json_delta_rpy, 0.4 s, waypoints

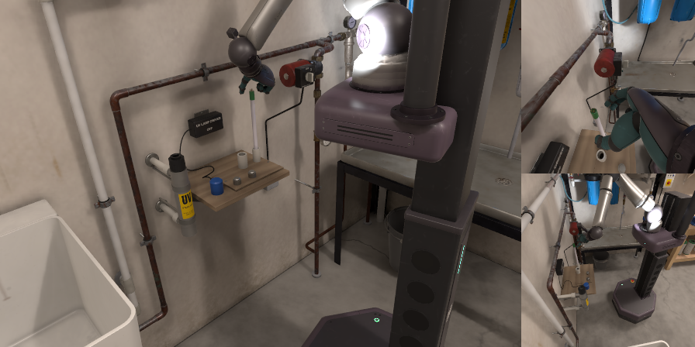R 544 -165 292, 61 -21 -76, -37 -93 -4, 60, tips 15 9 124, 24 85 125, 7 85 125, -10 40 66, -21 39 60. Base. Camera -236 842 663, 54 -70 -47, -81 -58 -6

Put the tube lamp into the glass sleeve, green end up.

{"arm": {"position": {"x": -3.2, "y": -29.4, "z": 4.2}, "rotation": {"roll": -3.9, "pitch": 0.2, "yaw": 10.5}, "grip": 0.64, "thumb": {"thumb_x": -0.1, "thumb_y": 0.1, "thumb_z": 0.0}, "index": {"index_x": 0.0, "index_y": -0.2, "index_z": 0.0}, "middle": {"middle_x": 0.0, "middle_y": -0.2, "middle_z": 0.0}, "ring": {"ring_x": 0.0, "ring_y": 0.1, "ring_z": 0.1}, "little": {"little_x": 0.3, "little_y": -0.1, "little_z": 0.0}}, "base": {"forward": -0.2, "left": -0.2, "turn_left": 0.0}}
